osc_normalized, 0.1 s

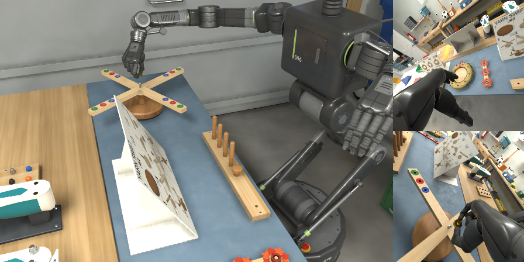R 547 -451 161, -1 0 -100, 69 73 0, 8, tips 17 30 107, 18 63 108, 6 45 64, -11 43 57, -22 42 52. L 362 463 384, 0 0 -100, -96 -29 0, 96, tips 15 12 123, 21 -106 124, 4 -106 125, -13 -107 122, -28 -104 102. Base. Camera 990 866 852, -39 -72 -58, -88 47 0

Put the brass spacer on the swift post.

[0.000, 0.000, -0.006, 0.000, 0.000, 0.000, 1.00, 0.000, 0.000, 0.000, 0.000, 0.000, 0.000, 0.000, 0.000, 0.000, 0.000, 0.000, 0.000, 0.000, 0.000, 0.000, 0.000, 0.000, 0.000, 0.000, 0.000, 0.000, -1.00, 0.000, 0.000, 0.000, 0.000, 0.000, 0.000, 0.000, 0.000, 0.000, 0.000, 0.000, 0.000, 0.000, 0.000, 0.000, 0.000, 0.000, 0.000]
